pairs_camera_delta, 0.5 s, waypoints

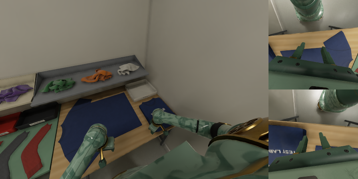R 155 319 698, 0 74 67, -73 46 -51, 40. L -157 344 511, 0 74 67, -99 8 -9, 56. Base. Head -25 42. Camera 822, 0 -74 -67

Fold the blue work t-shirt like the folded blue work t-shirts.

R: position x=-48 y=-22 z=+50 rotation rx=-0.1 ry=-23.9 rz=-21.8 | L: position x=-89 y=+17 z=-22 rotation rx=+0.2 ry=+23.7 rz=+21.5 grip=-17 | base forward=+0 left=+0 turn_left=+0.0
